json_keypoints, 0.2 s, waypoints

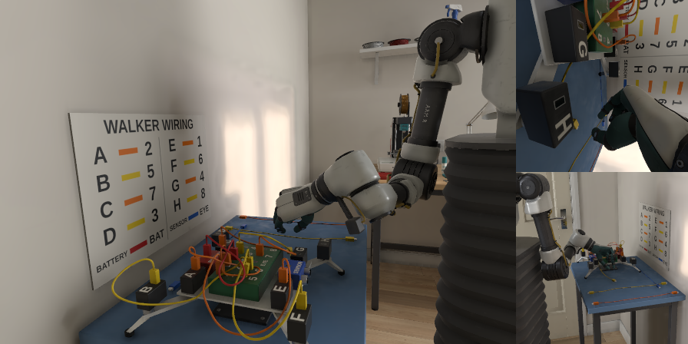R 319 -428 71, -48 -50 -73, 72 -70 0, 9, tips 15 30 124, 16 63 125, 6 44 74, -10 40 66, -22 40 59. Base. Camera 883 -24 324, -74 -65 -16, -66 75 -4
{"arm": {"points": [375.8, -368.0, 157.9, 308.3, -417.6, 70.8, 329.0, -437.6, 70.9], "thumb": [15.1, 29.7, 124.2], "index": [15.6, 63.1, 125.3], "middle": [6.2, 43.8, 74.5], "ring": [-10.1, 39.8, 66.4], "little": [-21.9, 39.6, 59.1]}, "base": [0.0, 0.0, 0.000]}

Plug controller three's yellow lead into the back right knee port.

{"arm": {"points": [373.7, -367.6, 147.4, 306.0, -417.6, 60.6, 326.8, -437.7, 60.7], "thumb": [15.2, 29.3, 124.2], "index": [15.5, 63.5, 125.4], "middle": [6.0, 43.8, 73.8], "ring": [-10.2, 39.8, 66.5], "little": [-21.6, 39.7, 58.3]}, "base": [0.6, 0.2, 0.000]}
